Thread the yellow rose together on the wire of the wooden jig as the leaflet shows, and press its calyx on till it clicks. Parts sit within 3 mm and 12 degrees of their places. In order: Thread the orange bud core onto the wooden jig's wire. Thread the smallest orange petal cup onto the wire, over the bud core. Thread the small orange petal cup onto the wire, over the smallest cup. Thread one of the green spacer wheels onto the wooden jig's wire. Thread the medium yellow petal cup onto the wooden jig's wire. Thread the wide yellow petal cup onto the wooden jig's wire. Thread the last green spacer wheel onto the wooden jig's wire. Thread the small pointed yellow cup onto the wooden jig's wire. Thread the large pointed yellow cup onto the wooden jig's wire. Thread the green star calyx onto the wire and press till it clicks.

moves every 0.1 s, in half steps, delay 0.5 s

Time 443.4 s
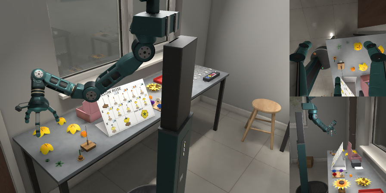C527 R370669506492600498479500598148t500416653i573542653m427542653e431636534

hold
R503504503500502500500t500506500i495497500m505497500
R508510506500504503500t500512500i490494500m510494500
R518524513497510506500t500511500i490494500m510494500
R529536519494516511500t500508500i491495500m509495500
R535544525491524514500t500506500i491495500m509495500
R539548526491528517500t500505500i491495500m509495500
R541550528491532514500t500506500i491495500m509495500
R539550526490534513500t500507500i491495500m509495500
R536548523490536510500t500508500i490494500m510494500
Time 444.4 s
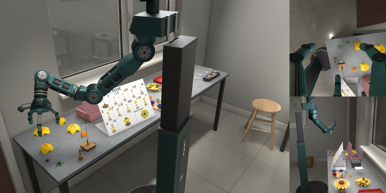C527 R373672508490599497484501599127t500428653i562536653m438536653e434640535

R536548523490538507500t500508500i490494500m510494500
R535546525490538501500t500508500i490494500m510494500
R534546526492536497500t500508500i490494500m510494500
R532546525493536493500t500508500i489494500m511494500
R531546523493536490500t500510500i489494500m511494500
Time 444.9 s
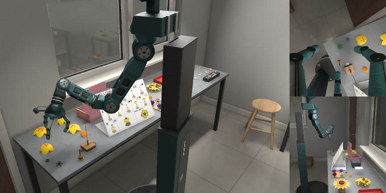C527 R382684514476597494510509599099t500438653i548528653m452528653e455657540

R531544523495536486500t500512500i489493500m511493500
R532544525497534483500t500512500i489493500m511493500
R532546525500534480500t500513499i489494499m511494499
R534548526502532479500t500513499i494497499m506497499
R532546525502528479500t500513500i496498500m504498500
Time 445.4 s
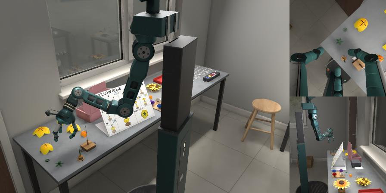C527 R391696521475597495542516589066t500451653i533519653m467519653e473665542

R529544525502524482500i499500500m501500500
R524536519503518486500t500509496i485491493m515491493
R515526513502512490500t500502500i499499500m501499500
R510514507t500507498i493496497m507496497
R504506504t500517493i483490489m517490489
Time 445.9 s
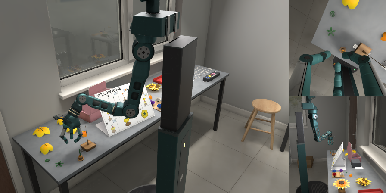C527 R400708527490600498569508572031t500472652i519511652m481511652e481667543

R501502501t500499501i502501501m498501501
Ri510506505m490506505
hold
hold
hold
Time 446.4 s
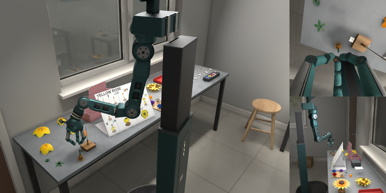C527 R404715531500600500577500564010t500484650i510506649m490506649e483667543

R500508500
R501520499
R503542500500502500500
R506556500
R504556501
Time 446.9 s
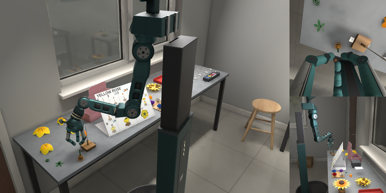C527 R404715531500600500577500564021t500481652i516509652m484509652e483667543

R503546500
R500534500
R500522500
R500510500
hold
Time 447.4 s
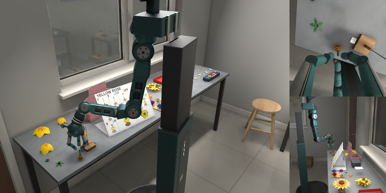C527 R405724531500600500578500563022t500480652i516510652m484509652e484668543

R500500500
Rt500502500i498499500m502499500
Rt500505500i496498500m504498500
Ri496498500m504497500
Rt500505500i496497500m504497500
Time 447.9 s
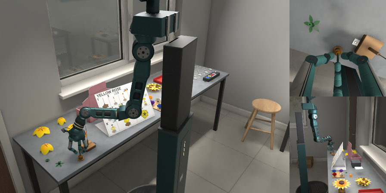C527 R405730531500600500577500563022t500480652i516510652m484509652e485668543

Rt500505500i496497500m505497500
Rt500505500i495497500m505497500
Rt500505500i495497500m505497500
Rt500505500i495497500m505497500
Rt500502499i497498498m504498498
Rt500504496i492496494m508495494
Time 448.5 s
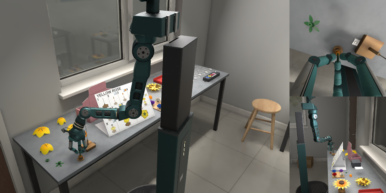C527 R405730531500600500577500563011t500486652i512507653m488507653e485668543

Rt500508495i489493492m512493492
hold
Rm510494493
hold
hold
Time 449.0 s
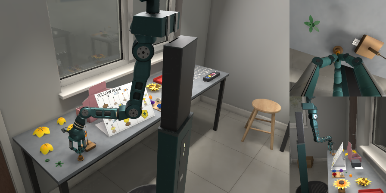C527 R405730531500600500577500563003t500490653i509505653m492505654e485668543

R500490500
R500476500
R500450500
R500430503501502499500
R501410516501508499500
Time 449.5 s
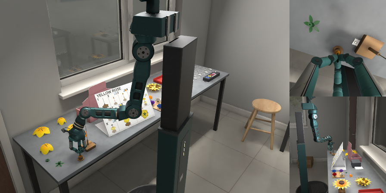C527 R405730531500600500577500563001t500491652i508505652m492504652e485668543

R505400528500514500500
R511400545500522500500
R515406555500526500500
R516412565501526499500
R516418571500524497500
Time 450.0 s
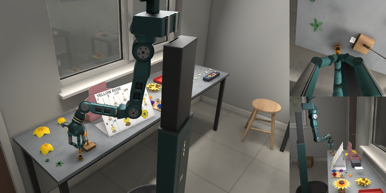C527 R405719531500600500578500563001t500491652i508505652m492504652e485668543

R514434572500520497500
R512452567501514499500
R509474550
R505486531501502499500
R503494514
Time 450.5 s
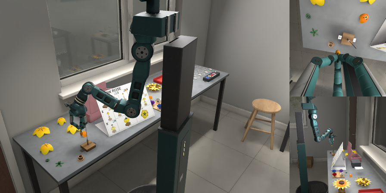C527 R409695544499600500589500546001t500491652i508505652m492504652e483667545

R500496506
hold
hold
hold
R500508500
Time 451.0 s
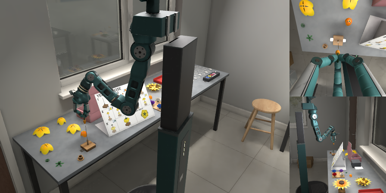C527 R411686557500600500592500538001t500491652i508505652m492504652e479666549

R500516500499500501500
R500524500
R501524501
R500522503
R499520501
R500516500
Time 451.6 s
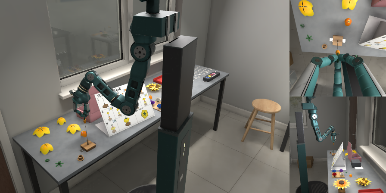C527 R411686558500600501592499538001t500491652i508505652m492504652e478666549

R500514500
R500508500
hold
hold
R500508500
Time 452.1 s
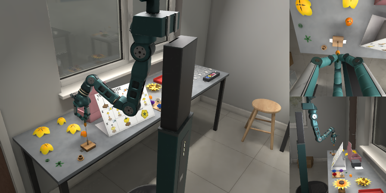C527 R411692558500600500592500538001t500491652i508505652m492504652e482667548

R500518500
R500534500
R500546500
R501552499
R501554499
